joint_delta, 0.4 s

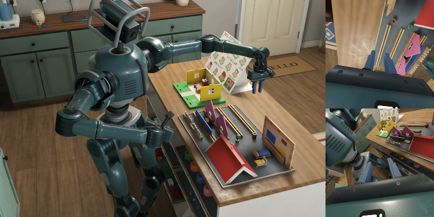R joints 114 61 -124 104 -13 74 -79, 359 -158 343, -42 82 -40, 90 30 -32, 44. L joints 88 60 -86 62 -92 92 -35, 523 496 239, 0 0 -100, -61 -79 0, 25. Torso joints 470. Base. Camera 1066 -1164 1213, -48 69 -54, 83 56 -2

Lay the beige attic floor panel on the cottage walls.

R495499499497507499507500 L501483502478499499482500 B500500500
